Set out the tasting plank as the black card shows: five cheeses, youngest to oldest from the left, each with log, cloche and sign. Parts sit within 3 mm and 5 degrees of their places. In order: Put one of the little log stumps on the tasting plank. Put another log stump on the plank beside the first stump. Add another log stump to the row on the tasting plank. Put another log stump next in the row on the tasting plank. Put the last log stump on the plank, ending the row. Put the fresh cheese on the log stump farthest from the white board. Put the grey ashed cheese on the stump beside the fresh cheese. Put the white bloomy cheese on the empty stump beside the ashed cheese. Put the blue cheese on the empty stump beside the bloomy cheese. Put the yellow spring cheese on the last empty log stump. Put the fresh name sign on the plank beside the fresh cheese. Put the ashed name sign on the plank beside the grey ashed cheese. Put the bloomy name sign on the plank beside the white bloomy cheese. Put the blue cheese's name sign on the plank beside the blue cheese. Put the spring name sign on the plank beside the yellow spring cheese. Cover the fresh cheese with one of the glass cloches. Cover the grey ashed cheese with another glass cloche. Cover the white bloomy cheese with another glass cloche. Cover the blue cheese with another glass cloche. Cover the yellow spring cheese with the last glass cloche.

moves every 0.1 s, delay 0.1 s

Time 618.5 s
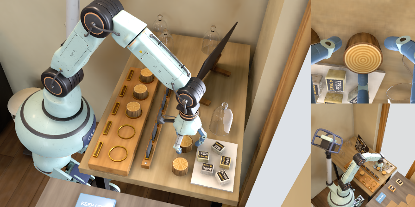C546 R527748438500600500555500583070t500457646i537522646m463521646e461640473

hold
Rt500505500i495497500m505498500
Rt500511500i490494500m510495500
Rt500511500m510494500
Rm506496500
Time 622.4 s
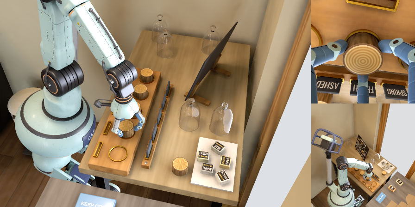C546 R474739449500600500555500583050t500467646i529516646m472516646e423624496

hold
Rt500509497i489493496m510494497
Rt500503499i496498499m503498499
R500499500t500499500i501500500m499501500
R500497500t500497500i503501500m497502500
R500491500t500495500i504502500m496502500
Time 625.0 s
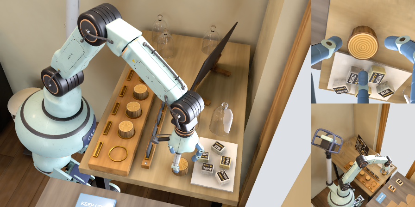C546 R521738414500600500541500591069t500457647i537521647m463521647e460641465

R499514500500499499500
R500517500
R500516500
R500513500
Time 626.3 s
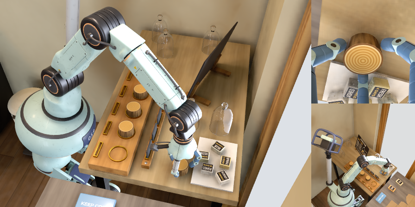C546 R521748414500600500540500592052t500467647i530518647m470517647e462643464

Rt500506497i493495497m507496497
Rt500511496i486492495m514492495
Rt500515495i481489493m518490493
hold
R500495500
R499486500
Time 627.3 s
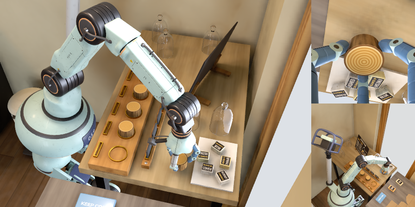C546 R519739414501600500540500592050t500469646i529517647m471517646e458640466

R468480507
R460483508
R453487509
R448490510
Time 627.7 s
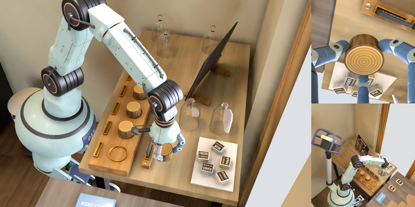C546 R505730417501600500540500592050t500469646i529517647m471517646e447632474

R446494511500501501500
R448499510
R454504509
R462508507
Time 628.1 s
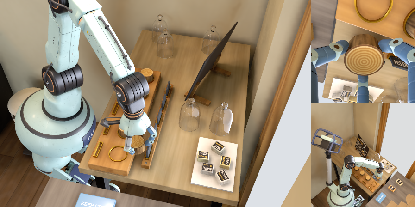C546 R481727422501600499541500591050t500469646i529517647m471517646e434627485

R473513505
R485517503
R493514501
R497507500
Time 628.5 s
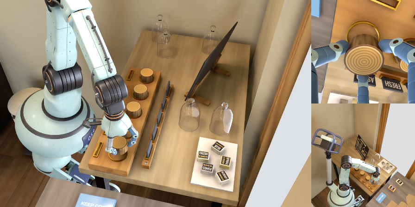C546 R469734425500600500541500591050t500469646i529517647m471517646e431626489

hold
hold
hold
R499502499
R499505498
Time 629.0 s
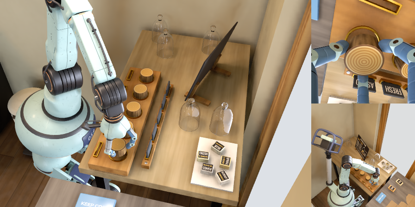C546 R468735424500600500541500591050t500469646i529517647m471517646e431626489

R499507498
R500507499
R500506500
R500505501
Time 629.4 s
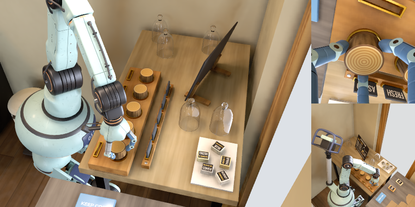C546 R468737424500600500541500591050t500469646i529517647m471517646e432626487

R500504500i481491493
R500503500
hold
hold
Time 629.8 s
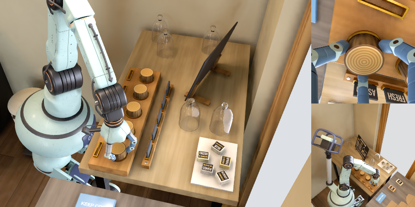C546 R468739424500600500541500591050t500469646i529517647m471517646e433626486

Rt500510497i486492495m514493496
R500499500t500503499i495497499m505498499
Rt500499500i501500500m499500500
R500497500t500497500i503502500m497501500
R501491500t500495500i504503500m496502500
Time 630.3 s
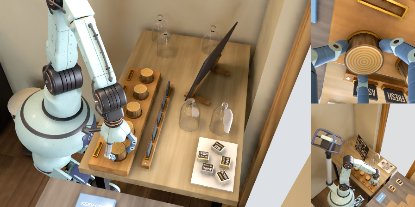C546 R468739424500600500541500591054t500467647i531518647m469517647e433626487

R503484500t500489500i508504500m492505500
R510481500t500492500i506503500m495503500
R520481500i503501500
R532485500501502500500
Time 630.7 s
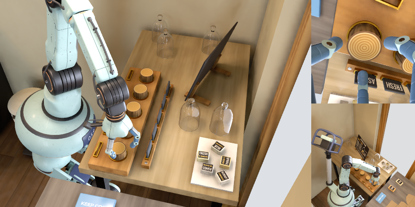C546 R473731424500600499541500591069t500458647i537522647m463521647e432626489

R541490500501504500500
R550495500500505500500
R557499501500506500500
R560502500500508500500
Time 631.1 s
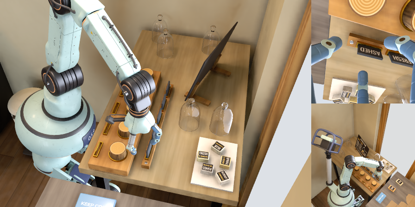C546 R494728424499600500547501588069t500458647i537521647m463521647e439628481

R560503500500508499500
R560503500500508499500
R559504500500508499500
R556508500500507499500
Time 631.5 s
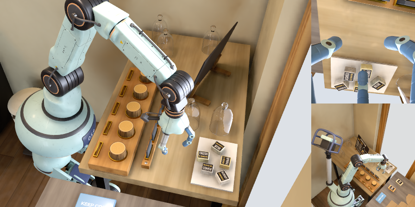C546 R517729424498600500557501582069t500458647i537521647m463521647e451634474

R551511500500506499500
R544514500500505498500
R534517500500504498500
R521519500
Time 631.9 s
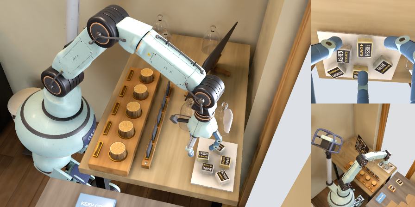C546 R540735424499600500564501577069t500458647i537521647m463521647e468647467

R511518500500501499500
R505512500
hold
hold
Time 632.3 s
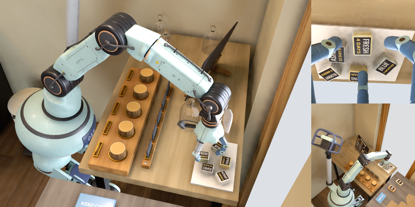C546 R543740424500600500565500576069t500458647i537521647m463521647e471650466

hold
R500505499t500505500i495497500m505498500
R500511499
R500513499t500505500i495497500
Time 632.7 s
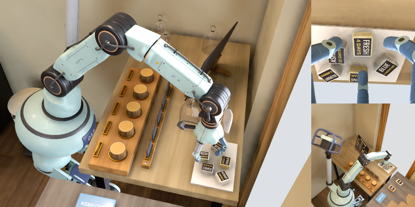C546 R543742424500600500565500576065t500460647i535520647m465520647e471650465

R499513500t500505500i496497500m505497500
R500511500t500504499i495497499m505497499
R500508500t500503500i498499500m503498500
Rt500505499i493496498m506497498
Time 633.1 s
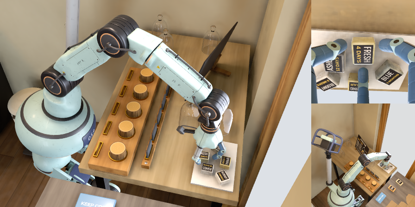C546 R543747424500600500565500576052t500466646i529517647m471517646e473651465

Rt500500501i501500500m500500501
Rt500499500i501501500m499501500
hold
Rt500506500i495497500m505497500
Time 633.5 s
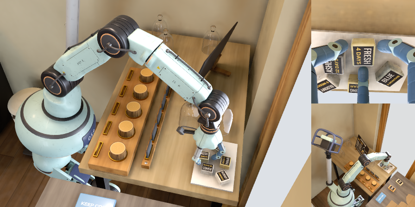C546 R543747424500600500565500576051t500466646i529517646m471517646e473651465

Rt500512500i490494500m510494500
Rt500512500i490494500
Rt500502500i499499500m501499500
Rt500502498i496496497m502499498
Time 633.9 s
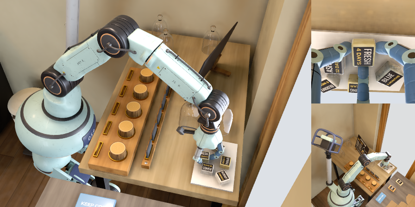C546 R543747424500600500565500576037t500474647i523514648m478513647e473651465

Rt500504497i493494496m505497497
R500499500
R500491500t500507498i492494497m506497498
R500481500
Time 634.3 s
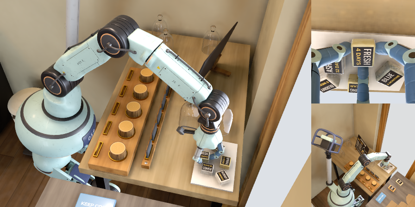C546 R543746424500600500565500576035t500474646i523514646m479512645e472651465

R499470501
R499462502
R497459505501501500500
R495462509501502500500
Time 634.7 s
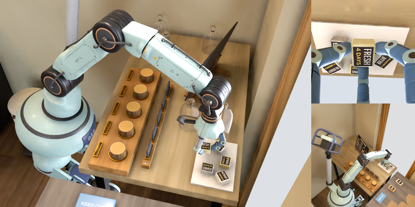C546 R542730425500600500565500576035t500474646i523514646m479512645e468647467

R493467514500505500500
R491472518500507500500i493493497
R489477522500509501500t500507498
R486482526500511501500
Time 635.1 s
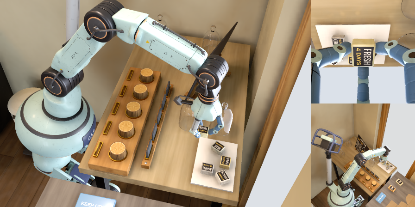C546 R538718433500600500573500568035t500474646i523513646m480512645e462640473

R483488531500514500500
R480492538501516500500
R478497542501519501500t500508497i491493496m506496498
R476501546500523501500t500509497i490492496m507496498
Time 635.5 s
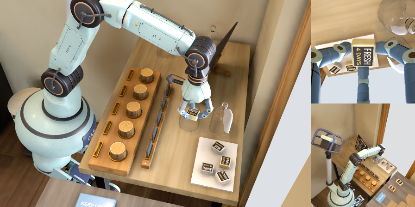C546 R531714446501600500585500552035t500474647i523513646m480512645e454634479

R474503550501526501500t500510496i489491495m508495497
R472502552501528500500
R472502552501529500500
R472503553501529501500
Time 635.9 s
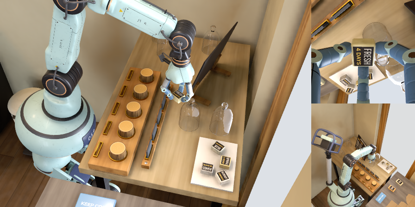C546 R519715469501600499599499514034t500474646i523513646m480512646e439628487

R472504553501529501500
R472503553501529501500
R473503553501528501500
R473504552501526500500
